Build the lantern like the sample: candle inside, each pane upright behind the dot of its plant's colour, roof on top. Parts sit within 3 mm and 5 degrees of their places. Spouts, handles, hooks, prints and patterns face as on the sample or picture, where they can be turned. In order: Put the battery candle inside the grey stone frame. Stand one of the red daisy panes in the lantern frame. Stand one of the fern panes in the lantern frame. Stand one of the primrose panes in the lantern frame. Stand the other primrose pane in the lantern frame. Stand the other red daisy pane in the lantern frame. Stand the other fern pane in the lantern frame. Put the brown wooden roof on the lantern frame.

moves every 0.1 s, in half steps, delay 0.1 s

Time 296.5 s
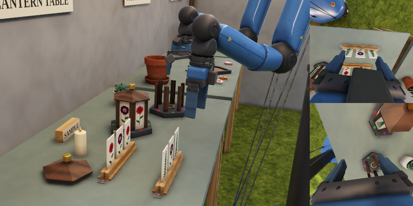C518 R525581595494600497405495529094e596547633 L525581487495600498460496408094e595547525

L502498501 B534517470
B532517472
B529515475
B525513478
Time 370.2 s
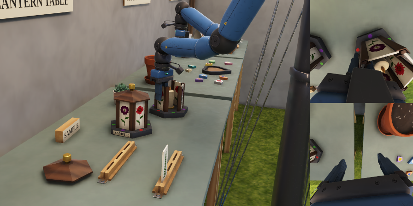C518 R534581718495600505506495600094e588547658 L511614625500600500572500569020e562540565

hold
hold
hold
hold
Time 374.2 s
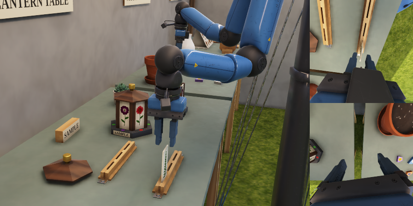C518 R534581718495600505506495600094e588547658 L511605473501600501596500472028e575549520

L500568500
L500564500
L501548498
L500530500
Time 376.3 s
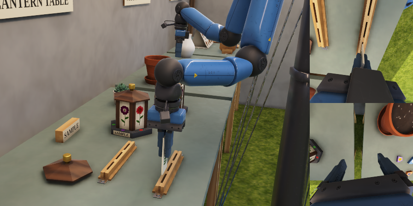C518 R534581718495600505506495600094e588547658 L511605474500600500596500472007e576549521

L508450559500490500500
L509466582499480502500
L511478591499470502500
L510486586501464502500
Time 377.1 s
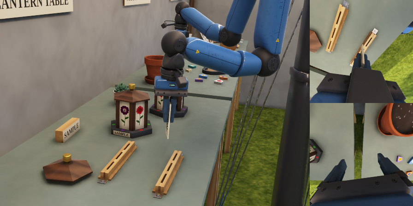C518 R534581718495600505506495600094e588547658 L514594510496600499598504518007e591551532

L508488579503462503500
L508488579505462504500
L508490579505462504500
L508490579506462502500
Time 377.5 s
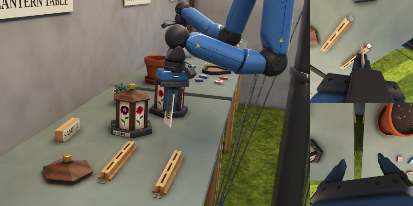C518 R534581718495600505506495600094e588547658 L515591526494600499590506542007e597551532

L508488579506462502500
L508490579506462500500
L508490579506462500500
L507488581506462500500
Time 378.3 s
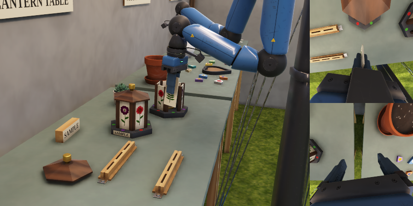C518 R534581718495600505506495600094e588547658 L519586564494600503550501587007e593551530

L508488579505462497500
L507488581505462497500
L507488581505462497500
L509488582505462497500
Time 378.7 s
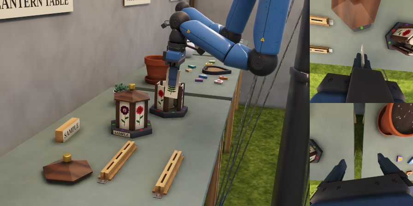C518 R534581718495600505506495600094e588547658 L520584579494600504526498596007e586551534

L510490580503462497500
L508490579503462497500
L508490578502462494500
L510490580500464494500
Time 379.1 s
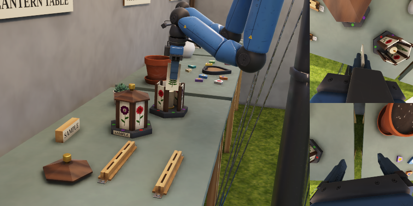C518 R534581718495600505506495600094e588547658 L522582599497600503494496600007e579550542

L512492587496468493500
L512494593495472494500
L511500584497482497500
L507506567499492498500
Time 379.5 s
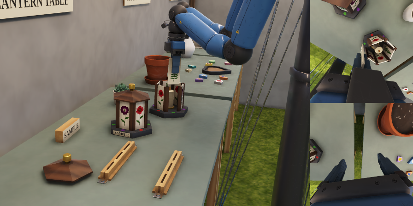C518 R534581718495600505506495600094e588547658 L524582618500600499477501597007e571546556

L504512537
L503514511
hold
hold
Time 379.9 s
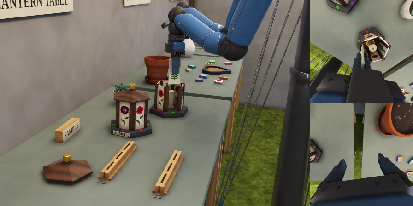C518 R534581718495600505506495600094e588547658 L525584621500600500477500597007e570545559

hold
hold
hold
L500506500
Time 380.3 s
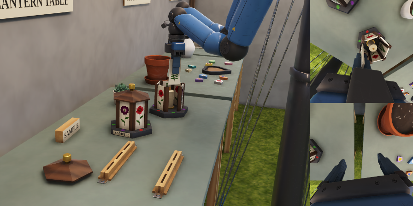C518 R534581718495600505506495600094e588547658 L524584621500600500477500597007e570545558

L500514500499500502500
L501520498
L500526500
L500540500
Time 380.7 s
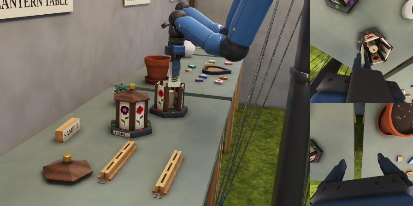C518 R534581718495600505506495600094e588547658 L524588621500600499477500597007e571545558

L502554501
L502560501502500501500
L500564500
L501566498
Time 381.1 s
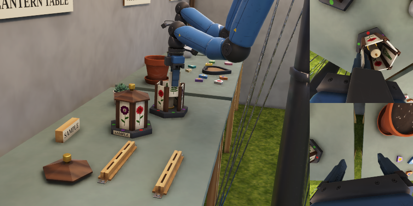C518 R534581718495600505506495600094e588547658 L525601621500600500477500597007e572546557

L500562500
L500548500
L500532500
L500522500
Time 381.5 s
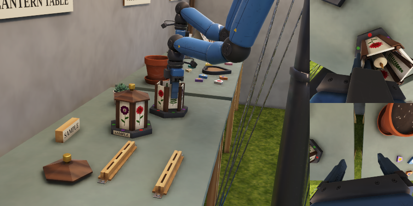C518 R534581718495600505506495600094e588547658 L525613621499600500477500597007e572546557

L500514500
hold
hold
L501500498500500500513
hold
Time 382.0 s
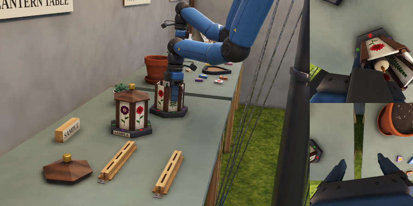C518 R534581718495600505506495600094e588547658 L524614621499600500477499597007e572545557

hold
hold
hold
hold
hold
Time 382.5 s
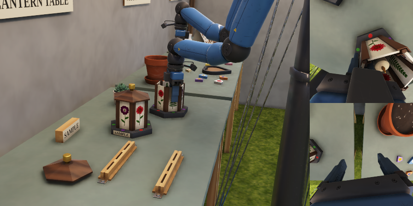C518 R534581718495600505506495600094e588547658 L524614621499600500477500597020e572545557

L502486501
L500468500
L500444500
L501424498
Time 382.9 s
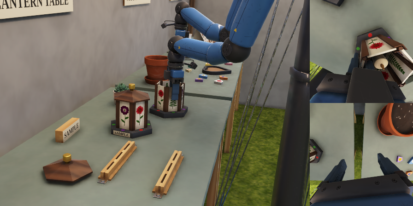C518 R534581718495600505506495600094e588547658 L525608621499600500477500597020e572546556

L498416493
L496420480498500499538
L488442450498500501500
L480468421498500506500
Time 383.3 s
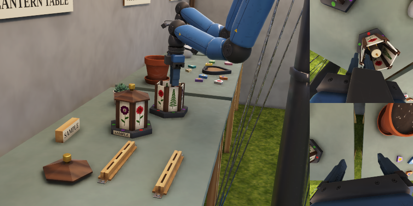C518 R534581718495600505506495600094e588547658 L524592618499600500477500597020e573547554

L475492401496498513500
L473506392495498517500
L472512392494500519500
L472516392494500521500
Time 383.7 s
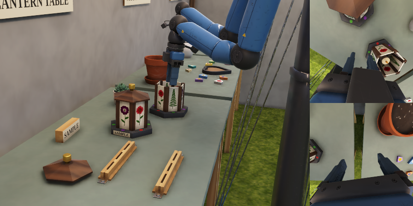C518 R534581718495600505506495600094e588547658 L519591596489599498476500597053e581550540

L469516393491498522500
L467516394491498522500
L460516394493498523500
L453516397493498523500
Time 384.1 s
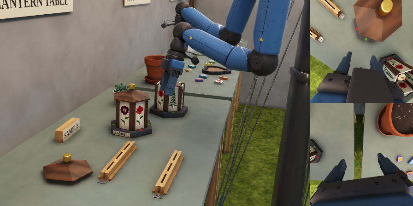C518 R534581718495600505506495600094e588547658 L511595570471596492475501597058e593551530

L446516399493498523500
L439514403493500523500
L433512407493500523500
L428512412493498523500
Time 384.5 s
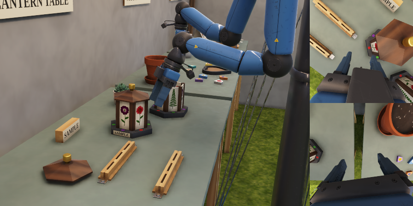C518 R534581718495600505506495600094e588547658 L498598548456589487474501597058e599551528

L423512415493498523500
L420510416493498523500
L421510414495498524500
L423510415496500522500
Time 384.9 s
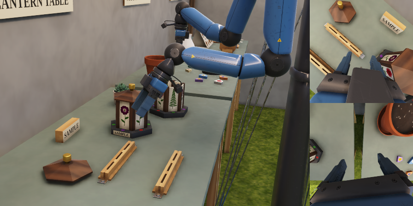C518 R534581718495600505506495600094e588547658 L482600529443580483473501596058e595551531

L422508417494500521500
L420508416493498523500
L420510416495498524500
L422510417496500522500
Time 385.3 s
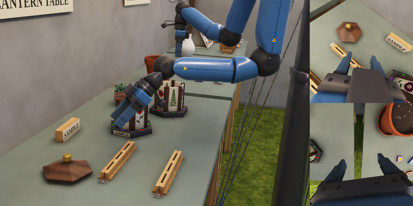C518 R534581718495600505506495600094e588547658 L468602512432571480472501596058e585551531

L424508417494500519500
L426510418495498515500
L439512432
L453514448501500504500
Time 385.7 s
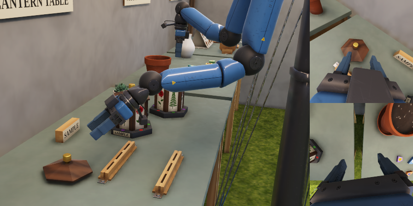C518 R534581718495600505506495600094e588547658 L452605494424561477471500596058e570549526

L473516471
L491514489
L501508498
L502502501
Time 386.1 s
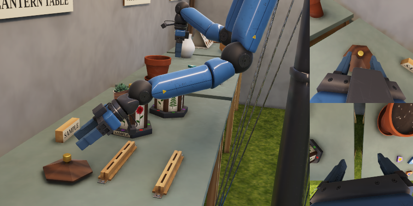C518 R534581718495600505506495600094e588547658 L447608489423560478472500596058e565547524

hold
hold
hold
hold
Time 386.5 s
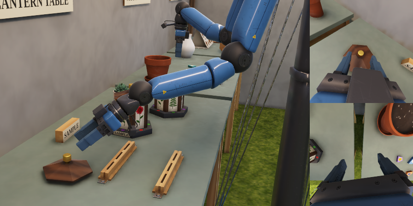C518 R534581718495600505506495600094e588547658 L447608489423560478472500596058e565547524

L492508498
L482516497
L473528494
L465536492500500500480
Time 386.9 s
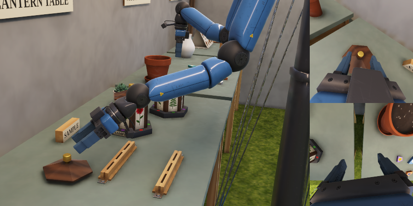C518 R534581718495600505506495600094e588547658 L443613488423560478472500596058e559545522

L465536492
L471530492
L481522494
L488512497
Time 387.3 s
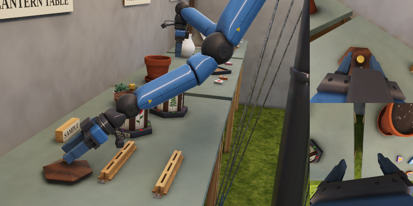C518 R534581718495600505506495600094e587547658 L437619486423560478472500596040e546539518

L496504499
hold
hold
L500500500500500500462
hold
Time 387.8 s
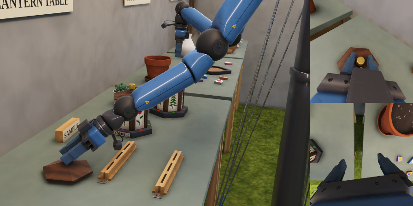C518 R534581718495600505506495600094e588547658 L437619486423560478472500596038e544538518

hold
hold
hold
hold
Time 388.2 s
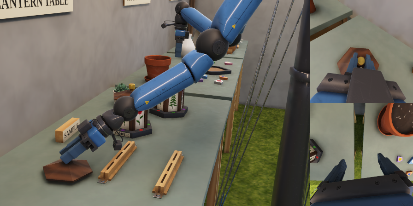C518 R534581718495600505506495600094e588547658 L437619486423560478472500596023e544538518

hold
hold
L500486500
L500470500
L500450500
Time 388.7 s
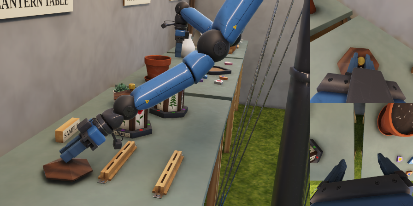C518 R534581718495600505506495600094e588547658 L437617486423560478472500596023e547539519

L504436501
L517434513500500500500
L533440529499502498500
L555458547497506495500
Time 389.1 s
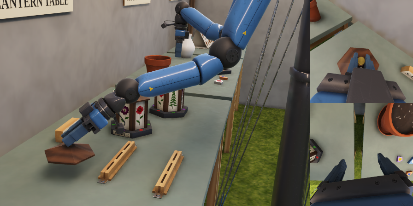C518 R534581718495600505506495600094e588547658 L441603489424561478472500596023e559545523

L571472563498512493500
L582482570498522487500
L582486574495530482500
L582490574495532482500
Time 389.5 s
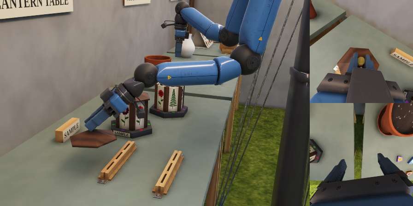C518 R534581718495600505506495600094e588547658 L460598506429570489490506599023e577550529

L582492574497532482500
L584490577499534483500
L584490577500536485500
L584488575500538487500
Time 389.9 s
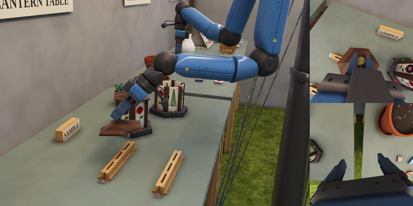C518 R534581718495600505506495600094e587547658 L478596523437578505516506599023e592551532

L584488575501538488500
L584488575503538488500
L584488575503538490500
L584488577504538493500
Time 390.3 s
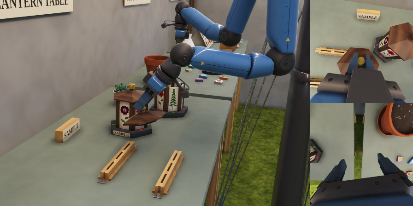C518 R534581718495600505506495600094e588547658 L494594537447582521540503592023e605550533

L583488579506538495500
L578486583506538495500
L570482589507538496500
L557478596509538498500
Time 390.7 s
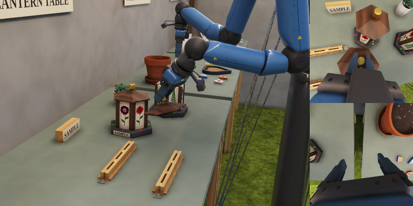C518 R534581718495600505506495600094e588547658 L511590556457582537564498577023e616547530

L547476602510538501500
L533474606512538501500
L520474608513536504500
L511474612513536506500
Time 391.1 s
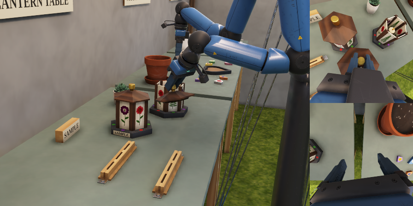C518 R534581718495600505506495600094e588547658 L519584581470578555584494554023e613548525

L506478612515536506500
L504482614517536507500
L503486616516534509500
L505488616517532511500
